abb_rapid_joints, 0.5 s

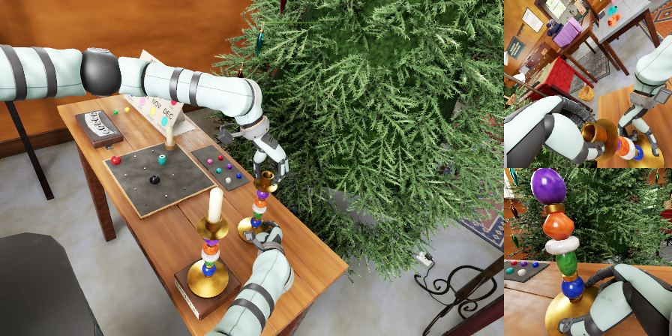R joints 37 7 -22 47 84 -32 10, 579 -10 15, 2 80 -60, 100 -1 2, 38, tips 21 4 104, 18 74 106, 5 37 60. L joints 75 29 -63 67 97 -65 13, 577 2 211, 0 1 -100, -58 82 1, 24, tips 13 -22 104, 20 -59 105, 5 -58 105. Torso joints 361. Base. Camera 172 -323 662, 56 52 -64, 76 -63 15
T_ROB_R: MoveAbsJ [36.7,7.2,-22.0,47.2,83.8,-32.1,9.6], vmax, fine, tool0;
T_ROB_R: g_MoveTo 38.4;
T_ROB_R: Set_thumb [20.8,4.4,104.1];
T_ROB_R: Set_index [18.2,74.1,105.6];
T_ROB_R: Set_middle [5.3,36.7,60.5];
T_ROB_L: MoveAbsJ [75.5,28.9,-62.9,67.2,97.2,-65.0,12.5], vmax, fine, tool0;
T_ROB_L: g_MoveTo 24.4;
T_ROB_L: Set_thumb [13.0,-21.7,104.4];
T_ROB_L: Set_index [20.5,-58.7,105.1];
T_ROB_L: Set_middle [4.7,-58.5,105.4];
Set_torso [360.6];
Set_base [0.0,0.0,0.0];

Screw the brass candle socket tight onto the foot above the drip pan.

T_ROB_R: MoveAbsJ [37.5,6.5,-22.0,44.3,84.2,-32.2,8.4], vmax, fine, tool0;
T_ROB_R: g_MoveTo 35.2;
T_ROB_R: Set_thumb [13.0,7.2,104.4];
T_ROB_R: Set_index [13.2,71.2,105.6];
T_ROB_R: Set_middle [5.3,36.7,60.6];
T_ROB_L: MoveAbsJ [78.9,16.1,-51.7,35.8,123.9,-87.7,-37.9], vmax, fine, tool0;
T_ROB_L: g_MoveTo 29.0;
T_ROB_L: Set_thumb [13.3,-19.8,104.5];
T_ROB_L: Set_index [20.3,-60.9,105.2];
T_ROB_L: Set_middle [4.7,-61.5,105.4];
Set_base [0.1,0.0,0.0];
